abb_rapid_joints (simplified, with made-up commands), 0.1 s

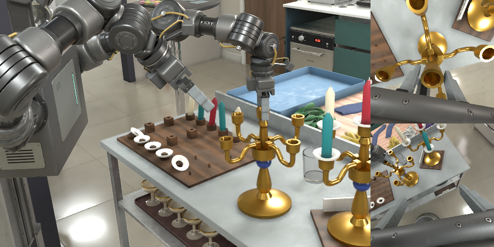R joints 146 55 -104 121 -69 18 144, 498 -277 525, 55 30 -78, 39 -92 -8, 110. L joints 112 -8 -139 41 -71 53 -36, 675 117 317, 1 1 -100, 11 -99 -1, 49. Torso joints 921. Camera 542 -1300 889, -6 92 -39, 100 4 -7
T_ROB_R: MoveAbsJ [145.6,54.6,-104.3,121.3,-69.3,17.9,144.0], v10, fine, tool0;
T_ROB_R: g_MoveTo 110.0;
T_ROB_L: MoveAbsJ [112.3,-8.2,-138.8,40.7,-71.3,52.6,-35.6], v10, fine, tool0;
T_ROB_L: g_MoveTo 49.0;
Set_torso [921.2];

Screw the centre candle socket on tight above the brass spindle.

T_ROB_R: MoveAbsJ [145.6,54.6,-104.3,121.4,-69.3,17.9,144.1], v10, fine, tool0;
T_ROB_L: MoveAbsJ [112.2,-8.7,-139.9,40.0,-71.2,53.8,-7.4], v50, fine, tool0;
